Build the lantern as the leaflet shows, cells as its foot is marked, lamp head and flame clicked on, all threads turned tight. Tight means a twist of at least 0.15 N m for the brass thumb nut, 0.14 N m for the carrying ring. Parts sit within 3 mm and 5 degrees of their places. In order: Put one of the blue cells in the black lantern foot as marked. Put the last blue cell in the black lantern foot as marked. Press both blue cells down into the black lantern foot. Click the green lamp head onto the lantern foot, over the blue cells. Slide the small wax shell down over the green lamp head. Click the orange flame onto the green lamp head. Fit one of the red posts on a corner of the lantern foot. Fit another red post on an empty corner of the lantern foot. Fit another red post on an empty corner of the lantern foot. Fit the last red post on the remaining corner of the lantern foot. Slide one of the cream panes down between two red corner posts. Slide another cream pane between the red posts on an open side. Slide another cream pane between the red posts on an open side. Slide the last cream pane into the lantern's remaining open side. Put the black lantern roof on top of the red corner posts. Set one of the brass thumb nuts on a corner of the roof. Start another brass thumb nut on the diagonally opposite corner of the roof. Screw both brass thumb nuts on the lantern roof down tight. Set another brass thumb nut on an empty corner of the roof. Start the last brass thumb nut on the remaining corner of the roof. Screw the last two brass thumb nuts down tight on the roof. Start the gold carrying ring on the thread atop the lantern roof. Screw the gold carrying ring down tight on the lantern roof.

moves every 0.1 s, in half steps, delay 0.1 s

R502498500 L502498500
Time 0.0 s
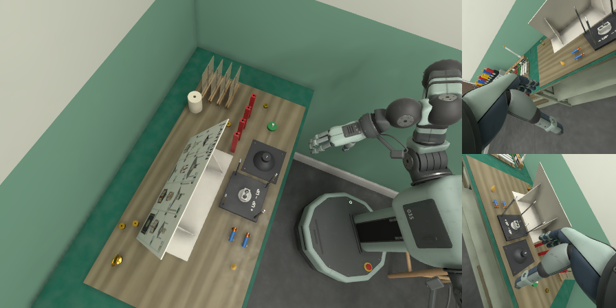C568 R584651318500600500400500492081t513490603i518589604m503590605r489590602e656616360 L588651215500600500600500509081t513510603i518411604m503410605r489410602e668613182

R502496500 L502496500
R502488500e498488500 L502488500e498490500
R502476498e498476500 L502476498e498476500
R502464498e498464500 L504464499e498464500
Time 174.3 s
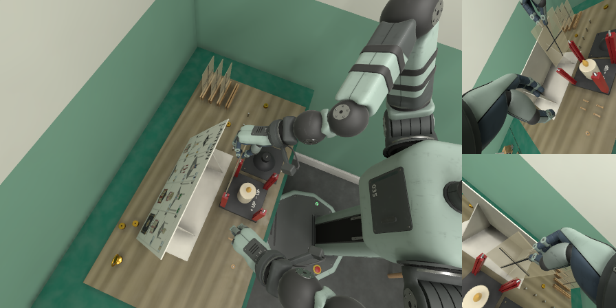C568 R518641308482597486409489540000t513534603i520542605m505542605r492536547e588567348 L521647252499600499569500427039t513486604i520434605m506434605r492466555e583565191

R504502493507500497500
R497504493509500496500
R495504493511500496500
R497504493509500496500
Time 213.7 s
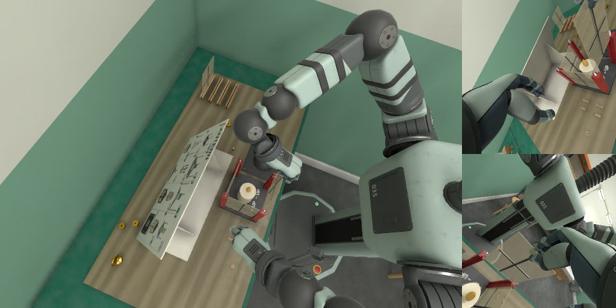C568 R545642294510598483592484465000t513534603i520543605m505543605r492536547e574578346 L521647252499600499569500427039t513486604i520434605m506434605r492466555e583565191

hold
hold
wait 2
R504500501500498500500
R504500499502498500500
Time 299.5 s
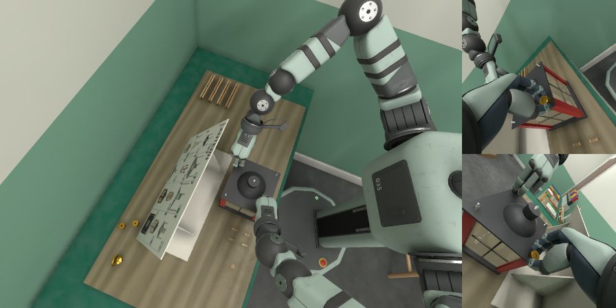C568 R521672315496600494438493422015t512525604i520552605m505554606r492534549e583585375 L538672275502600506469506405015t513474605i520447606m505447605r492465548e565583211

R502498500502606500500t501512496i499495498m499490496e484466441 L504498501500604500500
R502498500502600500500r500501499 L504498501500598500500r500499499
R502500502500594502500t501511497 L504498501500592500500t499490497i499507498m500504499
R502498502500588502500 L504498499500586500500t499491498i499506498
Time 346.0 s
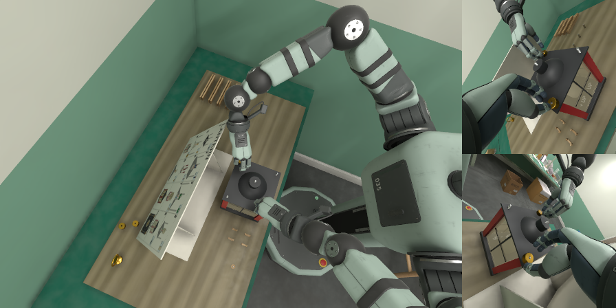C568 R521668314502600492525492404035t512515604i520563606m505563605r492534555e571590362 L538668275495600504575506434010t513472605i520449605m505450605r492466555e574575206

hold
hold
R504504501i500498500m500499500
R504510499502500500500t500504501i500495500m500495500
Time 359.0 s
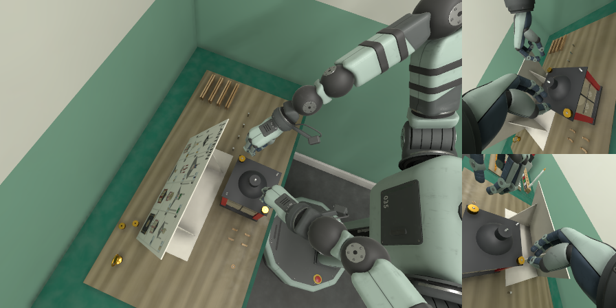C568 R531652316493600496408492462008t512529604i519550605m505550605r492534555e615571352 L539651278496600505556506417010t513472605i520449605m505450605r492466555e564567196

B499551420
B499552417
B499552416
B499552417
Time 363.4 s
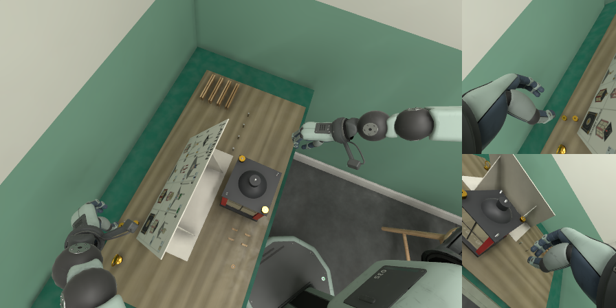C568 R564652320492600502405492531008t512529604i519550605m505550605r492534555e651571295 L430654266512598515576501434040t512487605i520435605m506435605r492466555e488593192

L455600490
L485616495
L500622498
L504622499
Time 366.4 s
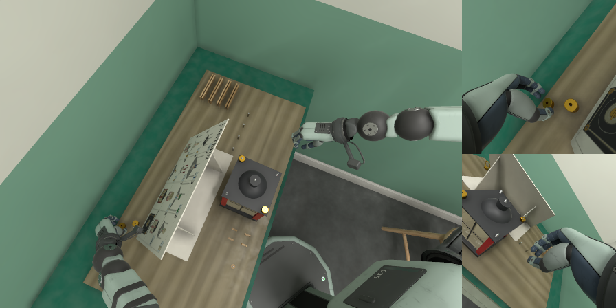C568 R564652320492600502405492531008t512529604i519550605m505550605r492534555e651571295 L422712267512598516580500440028t513481605i520440605m506441605r492466555e482627206

Lt500495500i500505500m500505500
L504500501t500495500i500505500m500505500
Lt500495500i500505500m500505500
Lt500499500i500505500m500503500
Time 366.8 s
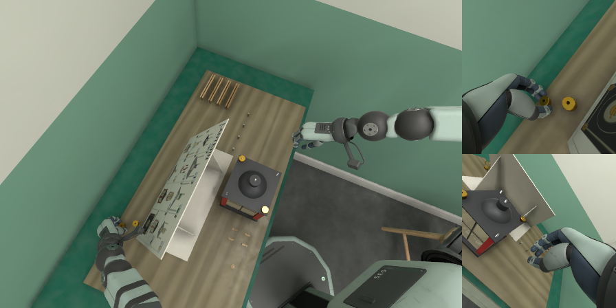C568 R564652320492600502405492531008t512529604i519550605m505550605r492534555e651571295 L422714268512598516580500440018t513477605i520446605m506446605r492466555e482628206

Lt500495498i500501499m500502499
Lt501489497i499503499m500503498r500500499
Lt502484495i499505498m499506497r500500497
Li499507498
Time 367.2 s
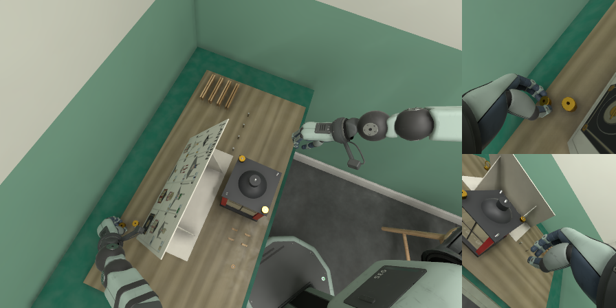C568 R564652320492600502405492531008t512529604i519550605m505550605r492534555e651571295 L422714268512598516580500440016t513475604i520447605m506447605r492466555e482628206

Lm499507498
Lr500500498
L502494498t501487496r500500498
L502484498r500500498
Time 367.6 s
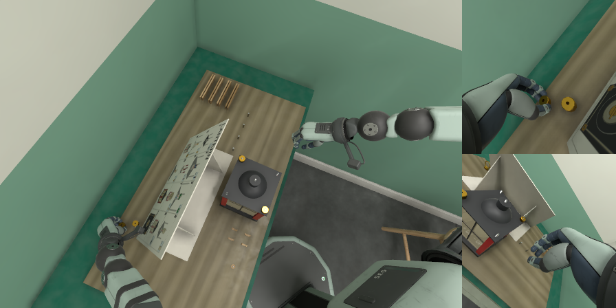C568 R564652320492600502405492531008t512529604i519550605m505550605r492534555e651571295 L422714268512598516580500440015t513474604i520447605m505447605r492466552e482628206

L502468498
L502448498r500500498e498468483
L502428498
L502404498
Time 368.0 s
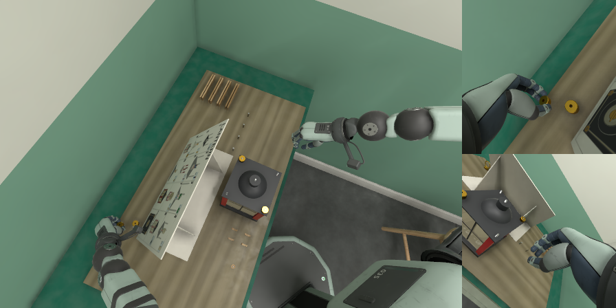C568 R564652320492600502405492531008t512529604i519550605m505550605r492534555e651571295 L422706267512598516580500440015t513474604i520447605m505447605r492466549e482621202

L502388498i498508497r500499498
L504376499
L504372499
L502368498
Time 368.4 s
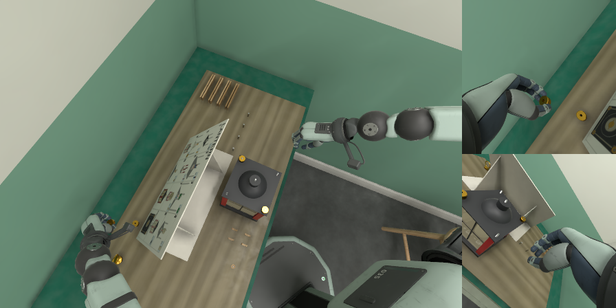C568 R564652320492600502405492531008t512529604i519550605m505550605r492534555e651571296 L422683267512598517580500440014t513474604i519447605m505447605r492465547e483606197

L504368499
L514372501
L530382505
L565412519500504500500e524452485
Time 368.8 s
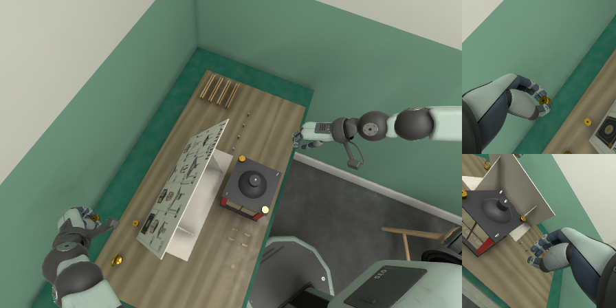C568 R564652320492600502405492531008t512529604i519550605m505550605r492534555e651571296 L423657267512598517580500440014t513474604i519447605m505447605r492465547e488593194

L600448529500506500500e522460476
L620474533498508500500e520466476
L624482534498508502500
L625488536500508500500
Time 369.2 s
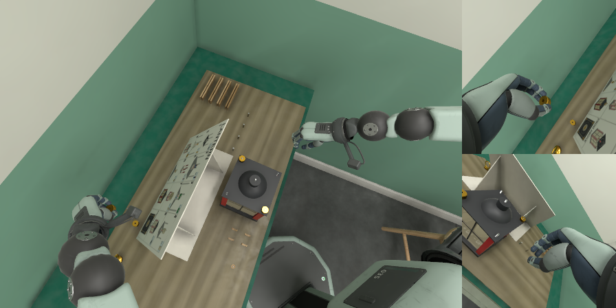C568 R564652320492600502405492532008t512529604i519550605m505550605r492534555e651571295 L444647272512598515577500437014t513474604i519447605m505447605r492465547e493585189

L627488537500508500500
L626488534500506500500
L626488534500506500500
L626494534500508498500
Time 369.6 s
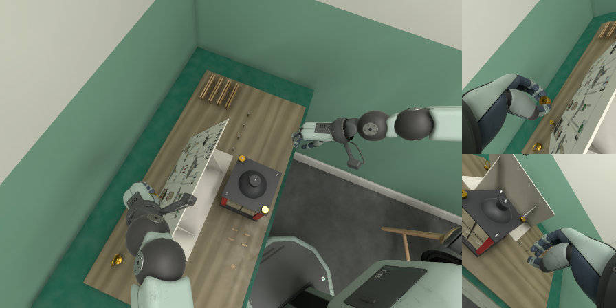C568 R564652320492600502405492531008t512529604i519550605m505550605r492534555e651571296 L469645280512598514574501433014t513474604i519447605m505447605r492465547e498578191

L625498536500508498500
L621512535500508500500
L622524533500508500500e526484559
L620530533500506500500
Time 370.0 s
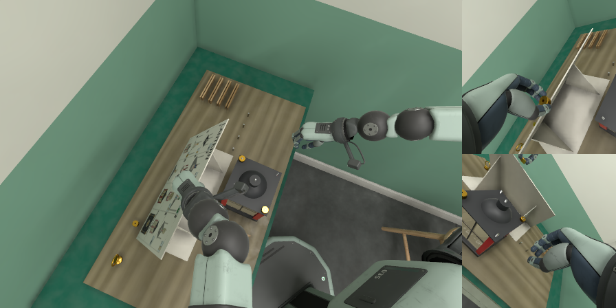C568 R564652320492600502405492531008t512529604i519550605m505550605r492534555e651571296 L495646287513598514571501429014t513474604i519447605m505447605r492465547e504573200

L618532532500506498500
L620534533500508498500t500487496m501507497r500499500
L619534535500508500500
L620534533500508500500
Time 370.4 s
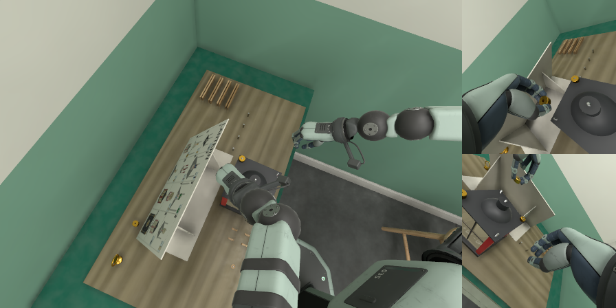C568 R564652320492600502405492532008t512529604i519550605m505550605r492534555e651571296 L519654294514598513567500426015t512475604i519447605m505447605r492464547e514570216

L618534532500506500500
L608532530500506500500
L593528525502506500500e555516564
L568528517502504498500
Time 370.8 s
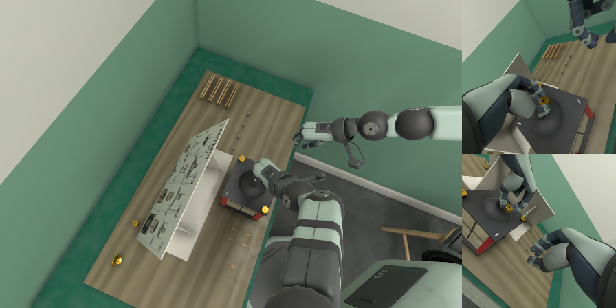C568 R564652320492600502405492532008t512529604i519550605m505550605r492534555e651571296 L543661301514598512563501423015t511475604i519448605m506447605r492464547e528571231

L543528510
L520522504
L506516499
L498506498500502500500
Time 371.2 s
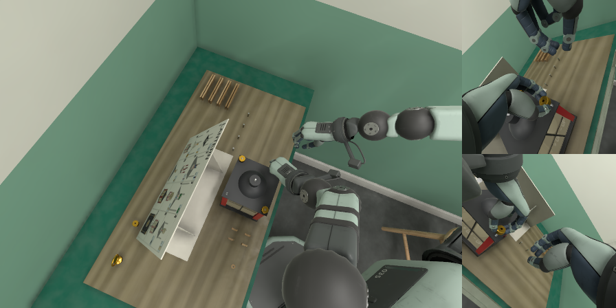C568 R564652321492600502405492531008t512529604i519550605m505550605r492534555e651571296 L551667304514598513563501422015t511475604i519448605m506447605r492464547e532574237

Lt502486496i499506498
L499498496500500500500
hold
hold
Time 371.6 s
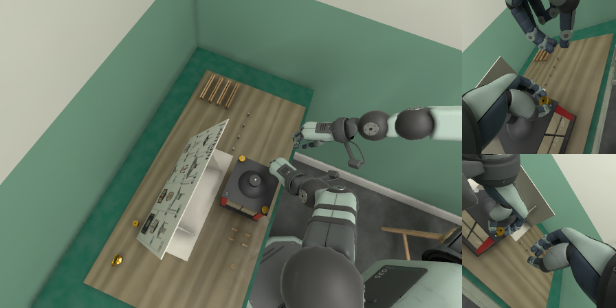C568 R564652320492600502405492531008t512529604i519550605m505550605r492534555e651571296 L551667304514598512562501422015t512475604i519448605m506447605r492464547e532574237

hold
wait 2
L497500497
hold
hold
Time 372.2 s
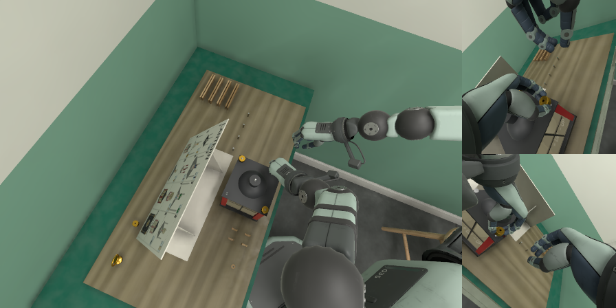C568 R564652320492600502405492532008t512529604i519550605m505550605r492534555e651571296 L551667304514598512562501422015t512475604i519448605m506447605r492464547e531574237

Lt503486496
hold
hold
L498502498500500502500
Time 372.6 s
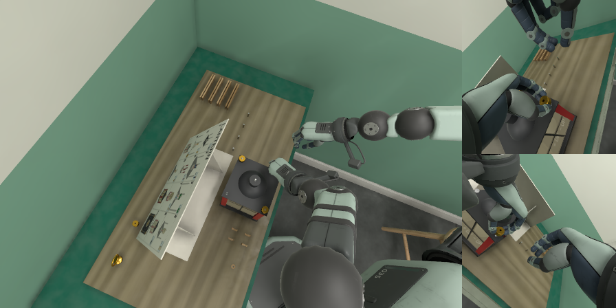C568 R564652320492600502405492532008t512529604i519550605m505550605r492534555e651571296 L551667304514598512562501422015t513475604i519447605m506447605r492464547e531574237

L500504500
L500506500502500502500
L500504498
L501506496
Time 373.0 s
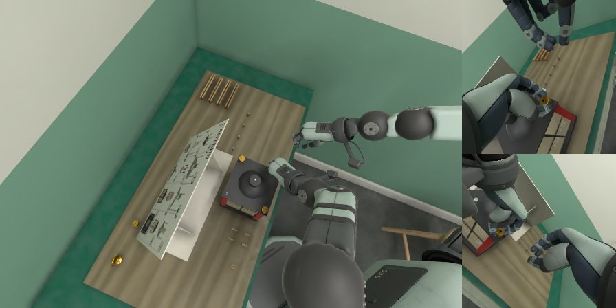C568 R564652321492600502405492532008t512529604i519550605m505550605r492534555e651571296 L551669304513598513562502422015t513475604i519447605m506447605r492464547e532575238

L501506496
L499508496
L501510496
L500508498
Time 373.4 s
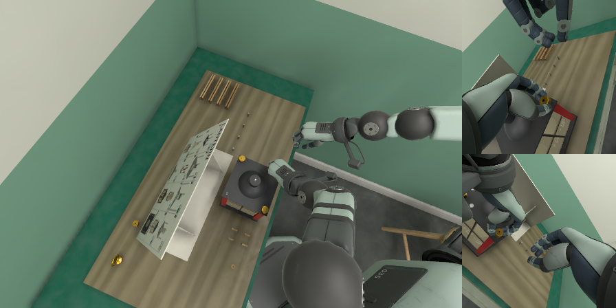C568 R564652320492600502405492531008t512529604i519550605m505550605r492534555e651571296 L551670304513598513562502422015t513475604i519447605m506447605r492464547e533576239

L500506498
L501504496
Lt501487496m499508496
hold
hold
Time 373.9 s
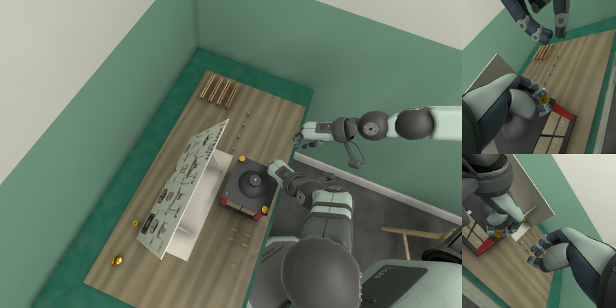C568 R564652320492600502405492532008t512529604i519550605m505550605r492534555e651571296 L551671304513598513562502422016t513475604i520446605m506447605r492464547e533576240

Lt500493498i500504499m500505498
Lt500499500i500501500m500501500
Lt500501500i500499500m500499500
hold
Lt500501500i500499500m500499500
Lt500501500
Lt500505500i499496500m501496500
Lt500508500i499491500m500491500r500501504
Lt500510500i500489500m500488500r500502505
Li501493500m499492500r500502506
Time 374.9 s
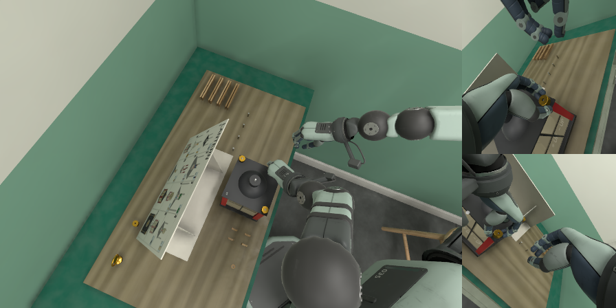C568 R564652320492600502405492532008t512529604i519550605m505550605r492534555e651571296 L551672304513598512562502422030t513481605i519439605m506439605r492465549e533576240

Lm500497500r500501504
L498498498r500500503
Lm500501500r500500502
hold
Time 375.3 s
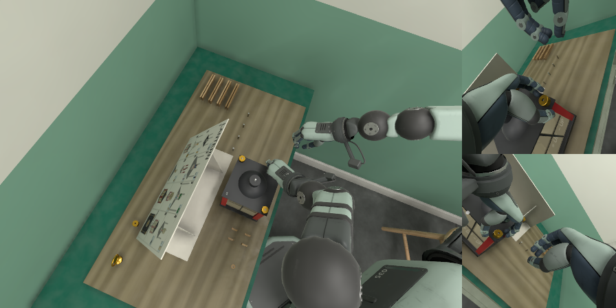C568 R564652320492600502405492532008t512529604i519550605m505550605r492534555e651571296 L551672304513598513562502422040t513487604i520434605m506434605r492466555e533576240

L500492498
L500480498
L497464495500502500500
L487448493500504502500
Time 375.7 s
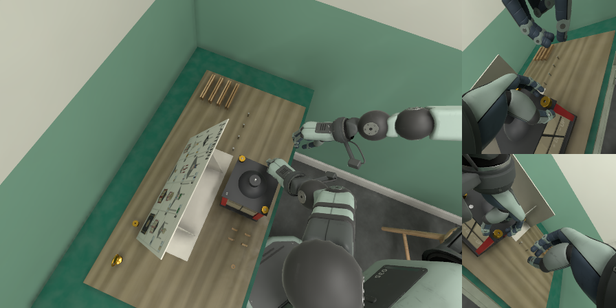C568 R564652321492600502405492531008t512529604i519550605m505550605r492534555e651571296 L551668304513598512562502421040t513487604i520434605m505434605r492466555e532574237

L468442487499508504500
L435446477499516506500
L407454467498524508500
L393458464498526510500
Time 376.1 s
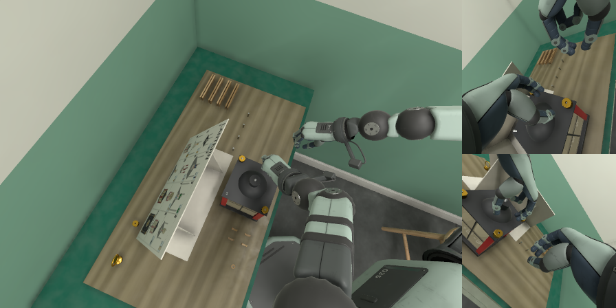C568 R565652320492600502405492531008t512529604i519550605m505550605r492534555e651571296 L539657300510599510553503415040t513487604i520434605m505434605r492466555e522569224

L389458463498528510500e414510407
L389458463498528510500
L392458461497528512500
L393456464499530512500
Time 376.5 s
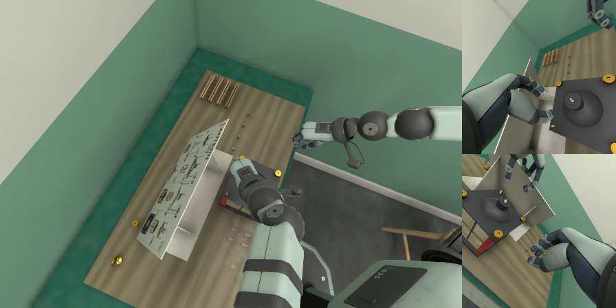C568 R564652320492600502405492531008t512529604i519550605m505550605r492534555e651571296 L515648293505600507535505406040t513487604i520434605m505434605r492466555e506571204

L391458463499530512500
L389464463497528512500
L387474463497528512500
L387486463497530512500
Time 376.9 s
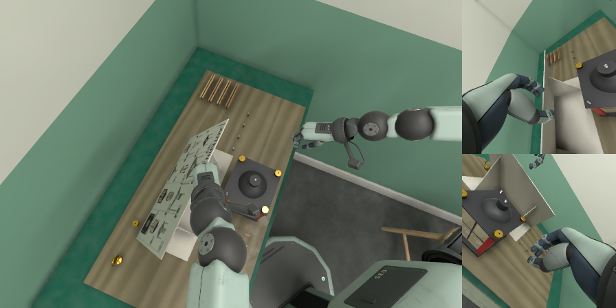C568 R564652320492600502405492531008t512529604i519550605m505550605r492534555e651571296 L492641285499600506514506401040t513487604i520434605m505434605r492466555e499577190

L387496463497532514500
L387502463497530514500
L386506462499530512500e477530501
L386506462499530512500e479530514
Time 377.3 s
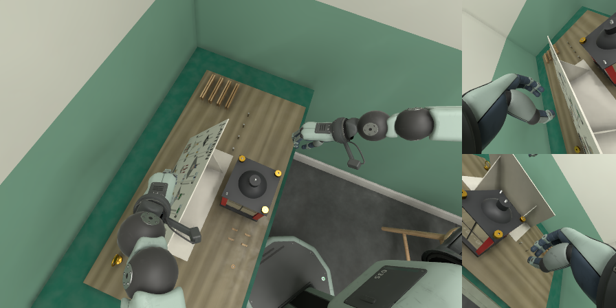C568 R564652320492600502405492531008t512529604i519550605m505550605r492534555e651571296 L467641278492600505492505400040t513487604i520434605m505434605r492466555e495582186

L386508462497530512500
L387506465497530514500
L397518467499528512500
L410546470500524510500
